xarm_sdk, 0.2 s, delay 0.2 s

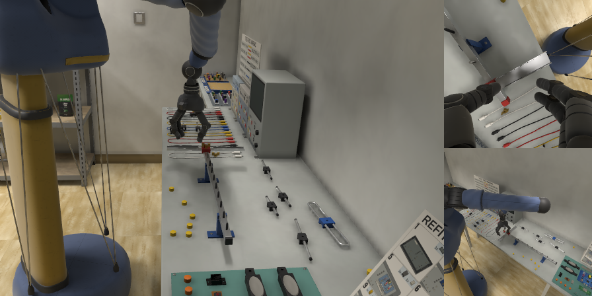R 330 -483 132, 0 0 -100, -37 93 0, 67, tips 0 -45 173, 15 45 175, -15 45 175. Base. Camera -605 -1659 676, 64 68 -37, 74 -67 6
arm.set_servo_cartesian([329.7, -482.7, 131.8, 180.0, -0.3, -158.5])
arm.set_gripper_position(376)
arm.move_thumb(0.0, -45.2, 173.2)
arm.move_index(15.2, 44.6, 175.4)
arm.move_middle(-15.2, 44.7, 175.3)
base.move(0.0, 0.0, 0.0)

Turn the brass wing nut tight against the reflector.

arm.set_servo_cartesian([361.9, -528.5, 135.5, 180.0, -0.4, -158.6])
arm.set_gripper_position(310)
arm.move_thumb(0.0, -36.3, 170.1)
arm.move_index(15.2, 37.9, 173.5)
arm.move_middle(-15.2, 38.0, 173.5)
base.move(0.1, -0.1, 0.0)
